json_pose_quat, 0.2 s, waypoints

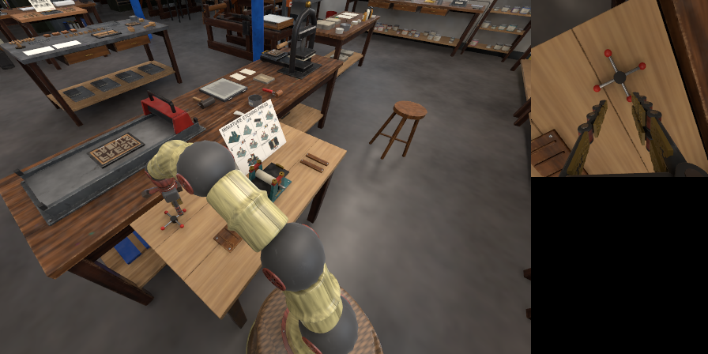R 695 254 98, 10 3 -99, 99 1 10, 46. Base. Head -29 48. Camera 49 157 898, 58 -32 -75, -48 -88 1
{"arm": {"position": [0.695, 0.254, 0.098], "rotation": [0.025, 0.702, 0.711, 0.046], "gripper": 0.046}, "base": [0.000, 0.000, 0.000], "head": [-0.500, 0.842]}

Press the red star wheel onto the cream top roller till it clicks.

{"arm": {"position": [0.702, 0.286, 0.090], "rotation": [0.006, 0.674, 0.739, 0.010]}}
